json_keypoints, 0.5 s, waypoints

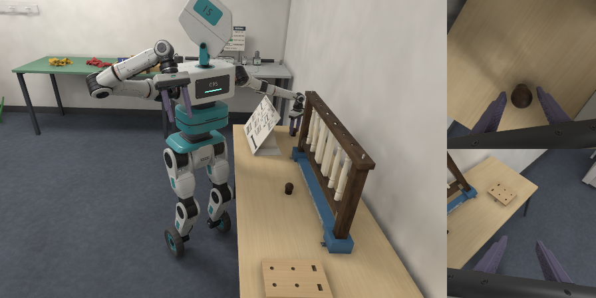R 401 -319 515, 50 -4 -87, -8 -100 0, 65. L 73 769 35, 0 0 -100, 15 -99 0, 69. Base. Camera 1323 -798 958, -70 52 -49, 58 81 3
{"right": {"points": [341.2, -314.1, 618.5, 404.4, -276.8, 514.4, 397.2, -361.9, 514.6]}, "left": {"points": [72.7, 769.0, 154.6, 79.3, 725.0, 34.7, 66.0, 812.8, 34.6]}, "base": [0.0, 0.0, 0.000]}

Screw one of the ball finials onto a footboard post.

{"left": {"points": [73.0, 768.8, 139.7, 79.7, 725.2, 19.6, 66.3, 812.9, 19.8]}, "base": [0.1, 0.0, 0.000]}
